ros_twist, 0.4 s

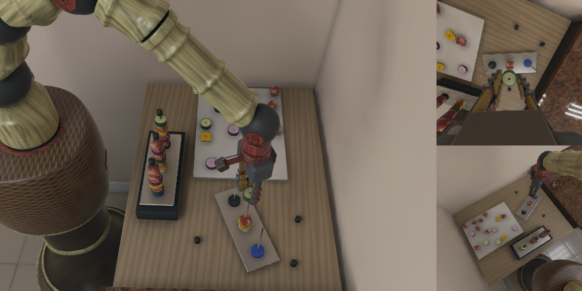R 601 -260 209, 1 1 -100, 23 -97 -1, 33. Base. Camera 439 -770 1138, 9 58 -81, 99 -13 1

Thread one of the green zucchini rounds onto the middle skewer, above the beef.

twist: {linear: {x: -0.002, y: -0.008, z: -0.003}, angular: {x: 0.00, y: 0.00, z: 0.00}}
gripper: {position: 0.031}
cmd_vel: {linear: {x: 0.000, y: 0.000}, angular: {z: 0.000}}
